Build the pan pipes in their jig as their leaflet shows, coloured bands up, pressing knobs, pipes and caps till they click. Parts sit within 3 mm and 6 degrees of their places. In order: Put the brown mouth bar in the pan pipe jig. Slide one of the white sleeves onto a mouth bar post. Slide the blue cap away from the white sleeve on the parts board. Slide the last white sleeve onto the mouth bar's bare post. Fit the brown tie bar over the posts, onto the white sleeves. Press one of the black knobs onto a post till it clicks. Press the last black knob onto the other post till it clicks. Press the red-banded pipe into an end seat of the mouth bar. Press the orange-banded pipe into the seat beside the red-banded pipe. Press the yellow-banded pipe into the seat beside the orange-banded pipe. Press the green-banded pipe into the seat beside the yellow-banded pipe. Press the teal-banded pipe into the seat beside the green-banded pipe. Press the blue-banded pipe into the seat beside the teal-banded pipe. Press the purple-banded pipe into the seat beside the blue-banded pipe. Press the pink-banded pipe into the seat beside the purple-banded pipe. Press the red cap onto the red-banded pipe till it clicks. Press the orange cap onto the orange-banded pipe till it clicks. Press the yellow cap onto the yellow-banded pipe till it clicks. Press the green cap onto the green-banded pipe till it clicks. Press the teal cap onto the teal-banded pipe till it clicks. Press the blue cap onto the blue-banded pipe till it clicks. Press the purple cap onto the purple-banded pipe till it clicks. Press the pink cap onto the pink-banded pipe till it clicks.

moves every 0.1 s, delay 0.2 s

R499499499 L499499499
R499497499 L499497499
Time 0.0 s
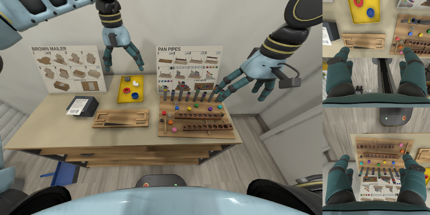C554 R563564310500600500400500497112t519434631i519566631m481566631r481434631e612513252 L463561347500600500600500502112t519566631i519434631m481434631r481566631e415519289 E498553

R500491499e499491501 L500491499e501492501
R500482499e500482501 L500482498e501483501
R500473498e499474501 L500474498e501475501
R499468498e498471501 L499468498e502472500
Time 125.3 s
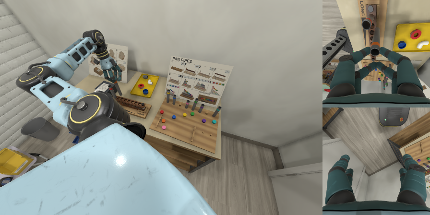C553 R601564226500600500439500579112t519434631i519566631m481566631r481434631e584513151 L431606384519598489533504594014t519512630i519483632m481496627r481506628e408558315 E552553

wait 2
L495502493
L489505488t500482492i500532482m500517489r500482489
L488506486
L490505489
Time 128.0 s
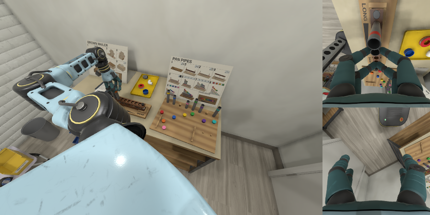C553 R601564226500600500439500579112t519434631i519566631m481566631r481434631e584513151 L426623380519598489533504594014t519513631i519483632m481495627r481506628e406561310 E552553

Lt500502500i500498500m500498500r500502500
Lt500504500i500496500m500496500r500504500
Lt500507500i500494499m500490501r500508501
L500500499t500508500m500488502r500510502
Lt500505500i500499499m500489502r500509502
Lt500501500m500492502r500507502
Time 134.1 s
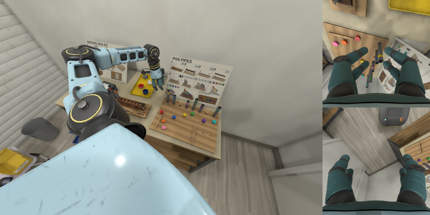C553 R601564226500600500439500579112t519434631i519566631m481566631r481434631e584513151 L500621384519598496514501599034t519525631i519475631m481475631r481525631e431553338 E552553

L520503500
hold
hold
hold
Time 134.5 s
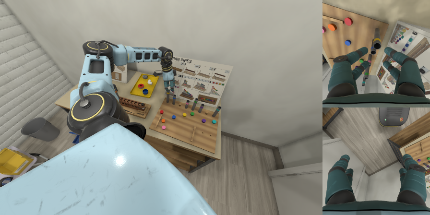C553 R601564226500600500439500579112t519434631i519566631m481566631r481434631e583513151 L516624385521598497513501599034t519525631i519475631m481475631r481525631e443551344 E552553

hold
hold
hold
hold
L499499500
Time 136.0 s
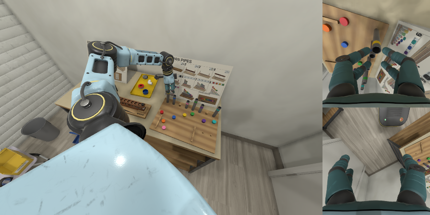C553 R601564226500600500439500579112t519434631i519566631m481566631r481434631e583513151 L516631386520598498513500599019t519518630i519482629m481483629r481517630e446552345 E552553

hold
hold
L500500499t500490500i500510500m500510500r500495500
L501501499r500495500
Lt500495500i500505500m500505500r500495500
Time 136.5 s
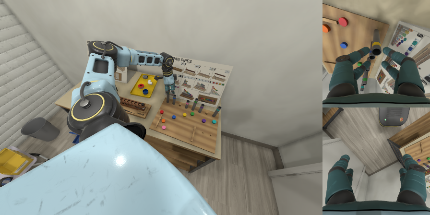C553 R601564226500600500439500579112t519434631i519566631m481566631r481434631e583513151 L516631386520598498513500599027t519522631i519478631m481479631r481521631e446552345 E552553

Lt500501500i500499500m500504500r500495500
Lt500501499r500495500
Lt500493498i500510497m500507498r500493498
L499498499t500482492i500527488m500522488r500478489
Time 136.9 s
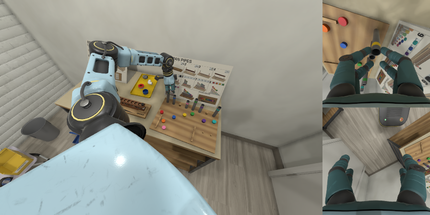C553 R601564226500600500439500579112t519434631i519566631m481566631r481434631e583513151 L517632386520598498513500599019t519517632i519482632m481487631r481515631e446552345 E552553

L499494499t500473486i500539476m500534477r500467478
L499484499t500472485i500540473m500530477r500470478
L498473499t500475487i500539475m500527481r500473481
L489463498i500538476m500525482r500474482
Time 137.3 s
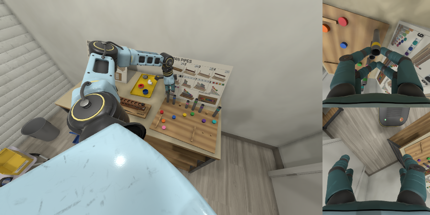C553 R601564226500600500439500579112t519434631i519566631m481566631r481434631e583513151 L516631386520598498513500599014t519514630i519484631m481496627r481506628e445552345 E552553

L475459497499501500500t500476488r500475483
L455460497499503500500t500477488i500537477m500524483
L438464496498505500500r500476483
L427471495498507501500
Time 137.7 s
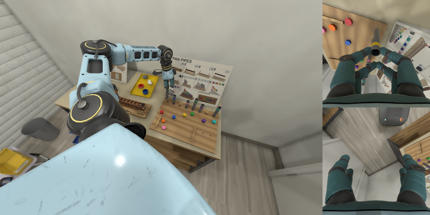C553 R601564226500600500439500579112t519434631i519566631m481566631r481434631e583513151 L511618385520598498514499599014t519513630i519484631m481496627r481506628e436551341 E552553

L422477495498508501500
L420483495498509501500e462516467
L419486495498508501500e467518467
L419491494498508501500
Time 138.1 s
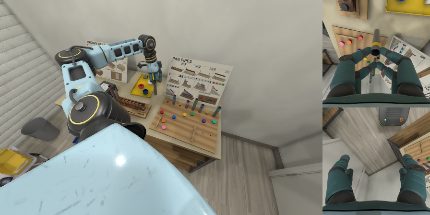C553 R601564226500600500439500579112t519434631i519566631m481566631r481434631e584513151 L490609384520598495520501598014t519513630i519484631m481496627r481506628e424554333 E552553

L419495494498507502500
L421499494498506502500
L426503494e484507475
L441506495499503501500e489506482
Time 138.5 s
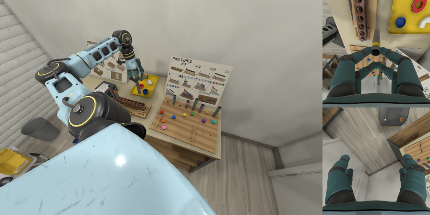C553 R601564226500600500439500579112t519434631i519566631m481566631r481434631e584513151 L462605383520598492529502596014t519513630i519484631m481496627r481506628e413559321 E552553

L458507496
L476509497
L489509498
L497508499
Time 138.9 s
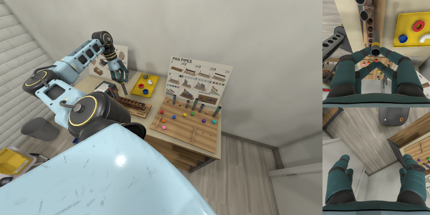C553 R601564226500600500439500579112t519434631i519566631m481566631r481434631e584513151 L440607382519598490533503594014t519513630i519484631m481496627r481506628e408561314 E552553

L500505499
hold
L500501498
hold
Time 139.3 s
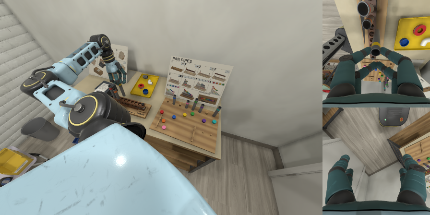C553 R601564226500600500439500579112t519434631i519566631m481566631r481434631e584513151 L437610382518598490533504594014t519513630i519484631m481496627r481506628e408561314 E552553

hold
hold
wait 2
L494502493
L488504487
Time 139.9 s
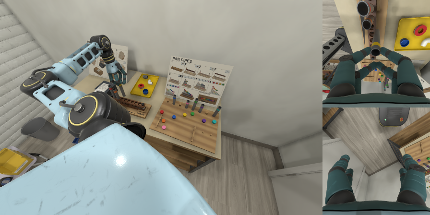C553 R601564226500600500439500579112t519434631i519566631m481566631r481434631e584513151 L437610382518598490533504594014t519513630i519484631m481496627r481506628e408561313 E552553

L486505486501500499500t500478489m500524484r500476484
L489504488
L494505493
L497506496e500506498
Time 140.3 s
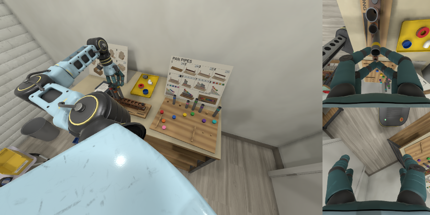C553 R601564226500600500439500579112t519434631i519566631m481566631r481434631e584513151 L434612378519598490533503594014t519514630i519484631m481496627r481506628e406562310 E552553

L500508499e501505500
L500508499
L500506499
hold
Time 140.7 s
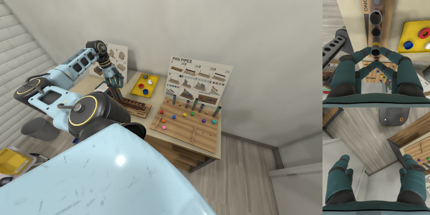C553 R601564226500600500439500579112t519434631i519566631m481566631r481434631e584513151 L433615377519598490533503594014t519514630i519484631m481496627r481506628e405564308 E552553

hold
hold
L500506499
L500513499
L500519499
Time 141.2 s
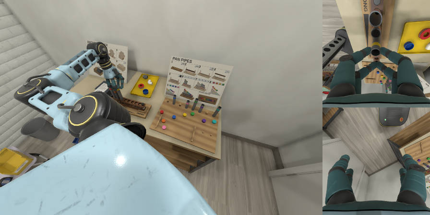C553 R601564226500600500439500579112t519434631i519566631m481566631r481434631e584513151 L433616377519598490533503594014t519514630i519484631m481496627r481506628e405564308 E552553

L500521499
L500521499
L500520498e501505500
L500518498e501506499
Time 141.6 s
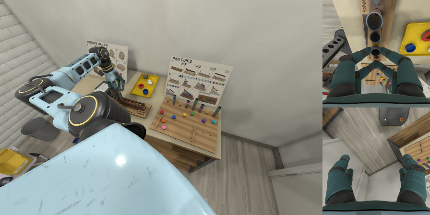C553 R601564226500600500439500579112t519434631i519566631m481566631r481434631e584513151 L433623377519598490533503594014t519514630i519484631m481496627r481506628e406564308 E552553

L501515498
hold
Li500538475m500525483r500475483
L499509500t500475487i500537476m500525482r500475482
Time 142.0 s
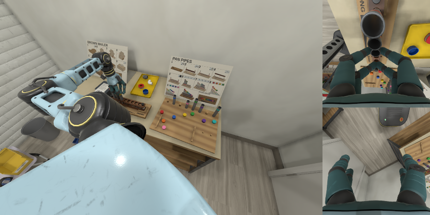C553 R601564226500600500439500579112t519434631i519566631m481566631r481434631e584513152 L433627378519598491533503594013t519513630i519484631m481496627r481506628e406566309 E552553

hold
Lt500474486i500539475m500527480r500473481
Lt500480491i500532483m500521486r500478486
L499505500t500493498i500512496m500508496r500492496
L498502500t500501500i500499500m500499500r500501500
L498500500t500503500i500497500m500497500r500503500
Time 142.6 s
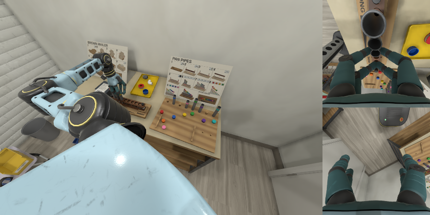C553 R601564226500600500439500579112t519434631i519566631m481566631r481434631e584513152 L433628378518598491533502594013t519513630i519484631m481496627r481506628e406566310 E552553

L499498499t500505500i500496500m500495500r500505500
L500496499t500511501i500491500m500485502r500513502
L500494498i500491500m500484503r500514502
L500486498t500506501i500496500m500486503r500512502
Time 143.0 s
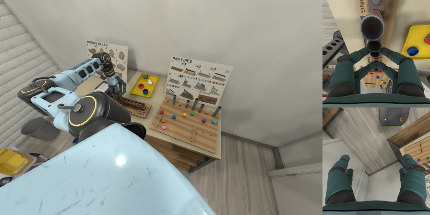C553 R601564226500600500439500579112t519434631i519566631m481566631r481434631e584513151 L433628377519598490533503594022t519517630i519480631m481492628r481510628e406565308 E552553

L502478499r500508501
L511474498m500496501r500504501
L525475497e502500504
L544480495500499500500i500501500m500498500
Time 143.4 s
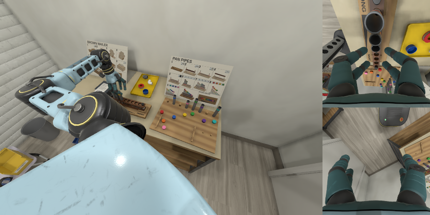C553 R601564226500600500439500579112t519434631i519566631m481566631r481434631e584513151 L434621377519598491533503594035t519525631i519474631m481477631r481524630e405564308 E552553

L561486494500497500500r500501500
L571492493500497500500
L575497493500496499500e514495526
L577501493500496499500e518494530
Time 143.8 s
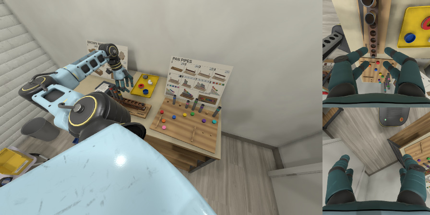C553 R601564226500600500439500579112t519434631i519566631m481566631r481434631e584513151 L449616376518598491531503595035t519525631i519475631m481475631r481525631e407564311 E552553

L577502492500496499500e522492533
L577504492501496499500e526488535
L576504492501495498500
L576506492501495498500
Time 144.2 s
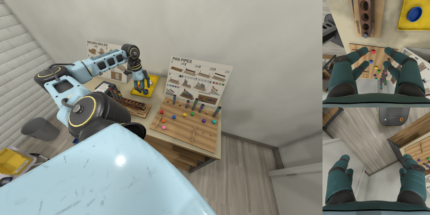C553 R601564226500600500439500579112t519434631i519566631m481566631r481434631e584513151 L476617374518598492527503596034t519525631i519475631m481475631r481525631e413561321 E552553

L576506492501495499500
L576507492501495499500
L576507492501495499500
L576509492501495498500
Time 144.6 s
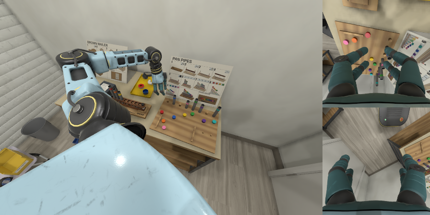C553 R601564226500600500439500579112t519434631i519566631m481566631r481434631e584513151 L503619372519598494521502598034t519525631i519475631m481475631r481525631e425555334 E552553

L576509492501496498500
L576509492501496498500
L576508492e572491511
L573508493501498499500
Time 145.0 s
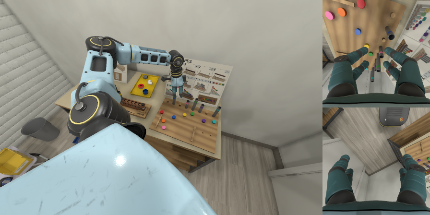C553 R601564226500600500439500579112t519434631i519566631m481566631r481434631e583513151 L530622369520598496516501599034t519525631i519475631m481475631r481525631e446548345 E552553

L568507494
L554505494
L538504495501499498500
L520502498
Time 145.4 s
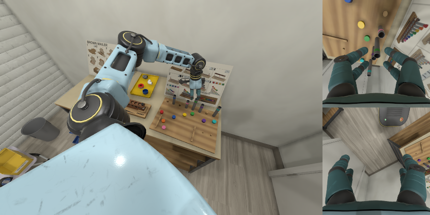C553 R601564226500600500439500579112t519434631i519566631m481566631r481434631e583513151 L554625367519598496514501599034t519525631i519475631m481475631r481525631e471546348 E552553

hold
L501499500
hold
hold
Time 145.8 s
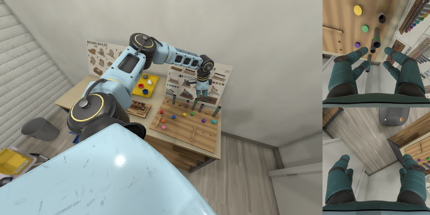C553 R600564226500600500439500579112t519434631i519566631m481566631r481434631e583513151 L562625366521598497513500599034t519525631i519475631m481475631r481525631e481547346 E552553

L500510500t500496500i500504500m500504500r500497500
L500520500501500500500t500493499i500510498m500510498r500490498
L500522500t500497500i500503500m500503500r500497500
L499515500t500492498i500512497m500512497r500488497
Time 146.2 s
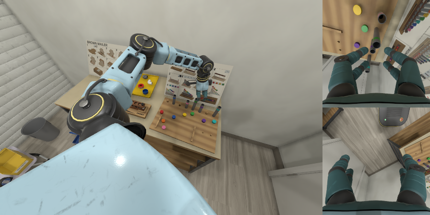C553 R601564226500600500439500579112t519434631i519566631m481566631r481434631e583513151 L562629366521598497513500599028t519522631i519478631m481478631r481522631e482549346 E552553

L499508500t500501501i500498501m500498501r500502501
hold
Lt500504501i500494502
Li500497501
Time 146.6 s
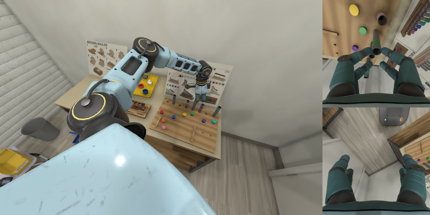C553 R601564226500600500439500579112t519434631i519566631m481566631r481434631e583513151 L562633367521598498513500599022t519520631i519481631m481482630r481518630e483551346 E552553

L499499499
Lt500495500i500506500m500505500r500495500
L499500499t500489500r500490500
L499500498t500495500i500506500m500505500r500493500
Lt500497500m500505500r500495500
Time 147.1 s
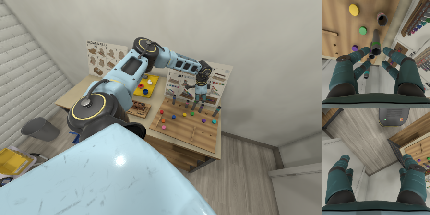C553 R601564226500600500439500579112t519434631i519566631m481566631r481434631e583513151 L562633367521598498513499599026t519521631i519479631m481480631r481520631e483551346 E552553

Lt500501499i500501499m500505500r500497500
Lt500492497i500510496m500508497r500492497
Lt500481492i500526487m500522488r500477488
L499498500t500473485i500538476m500533477r500467477
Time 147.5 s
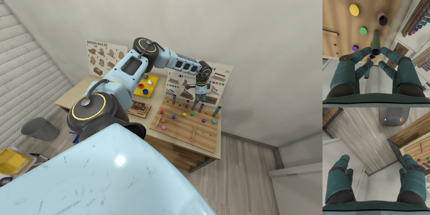C553 R601564226500600500439500579112t519434631i519566631m481566631r481434631e583513151 L562633366521598498513499599018t519516631i519482632m481487631r481512631e483551346 E552553

L499495499t500473485i500540474m500529479r500471478
L499484499t500475486i500539475m500527481r500474481
L498470500t500476487m500526482
L492451501
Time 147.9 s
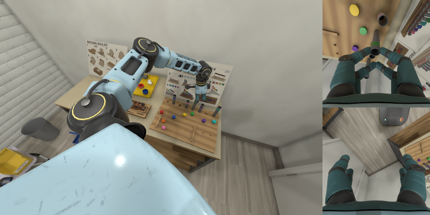C553 R601564226500600500439500579112t519434631i519566631m481566631r481434631e583513151 L562632366521598498513500599013t519513630i519483631m481494627r481504627e482550346 E552553

L483437501500501500500
L466434502499502501500
L450440504499503501500
L435453506498504501500e440491498
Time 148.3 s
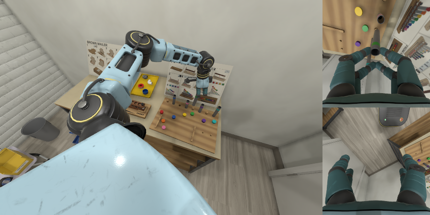C553 R600564226500600500439500579112t519434631i519566631m481566631r481434631e583513151 L560618367521598498513499599013t519513630i519483631m481494627r481504627e476544347 E552553

L426465507498505501500e434498493
L421477508498505501500
L418486508498505501500
L417494508498506501500
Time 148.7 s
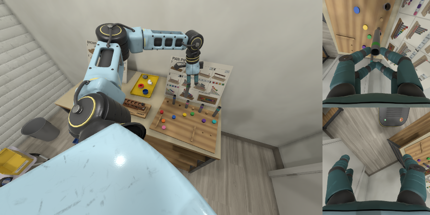C553 R601564226500600500439500579112t519434631i519566631m481566631r481434631e583513151 L540600369521598497517500598013t519513630i519483631m481494627r481504627e456540347 E552553

L416498507498506501500
L416503507498506502500
L416506507499505502500
L417509508499505502500
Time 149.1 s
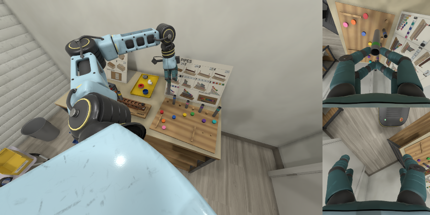C553 R601564226500600500439500579112t519434631i519566631m481566631r481434631e584513151 L508596373521597494525501597013t519513630i519483631m481494627r481504627e428552336 E552553

L416512508499505502500e468527466
L417515507499504502500e474525467
L418517507499503502500e478522468
L421518506499503501500e481510472
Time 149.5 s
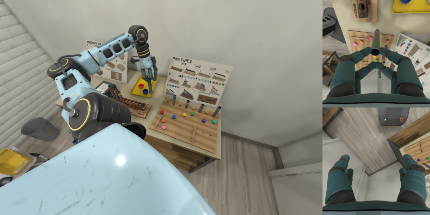C553 R601564226500600500439500579112t519434631i519566631m481566631r481434631e584513151 L482599376521598492530502595013t519513630i519483631m481494627r481504627e418560327 E552553

L425519506e484503476
L440517504
L458514503500500502500
L477512501
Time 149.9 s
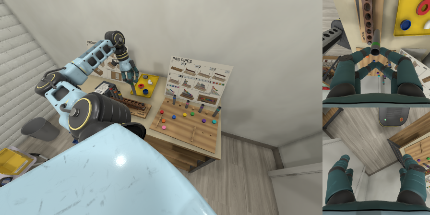C553 R601564226500600500439500579112t519434631i519566631m481566631r481434631e584513151 L455605378520597490533503594013t519513630i519483631m481494627r481504627e411566316 E552553

L490511500
L497508499
L499506499
hold
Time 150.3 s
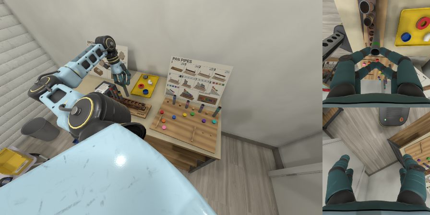C553 R601564226500600500439500579112t519434631i519566631m481566631r481434631e584513151 L444610380519598490533504594013t519513630i519483631m481494627r481504627e409566313 E552553

hold
hold
L494502492t500477488i500540474
L489505487
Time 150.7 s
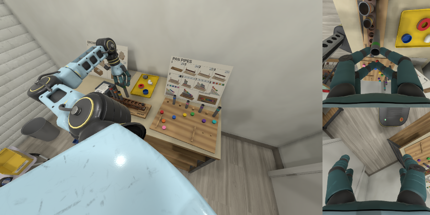C553 R601564226500600500439500579112t519434631i519566631m481566631r481434631e584513151 L444612380519598490533504594013t519513630i519483631m481494627r481504627e409566313 E552553

L487506485
L490505488e495506487
L494505492e498506493
L497507496
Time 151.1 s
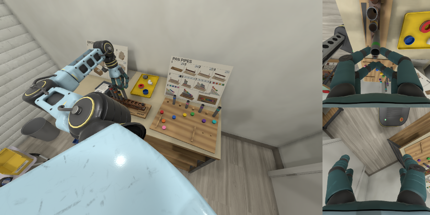C553 R601564226500600500439500579112t519434631i519566631m481566631r481434631e584513151 L441614376519598490533503594013t519513630i519483631m481494627r481504627e407567310 E552553

L499508499
L500508499
L500505499
hold
